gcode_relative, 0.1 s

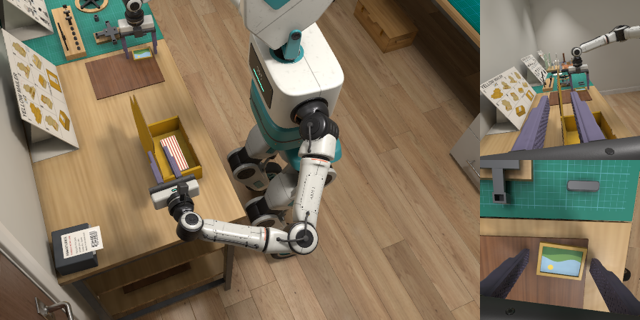R 451 -513 20, 0 0 -100, -100 3 0, 102. L 501 146 268, 10 -99 -9, -99 -10 0, 36. Base. Camera 552 903 1424, -20 -49 -85, -95 30 5

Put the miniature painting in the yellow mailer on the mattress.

T1 G91 G1 X0.4 Y-0.1 Z0.0 A0.0 B0.0 C0.0 S67.0
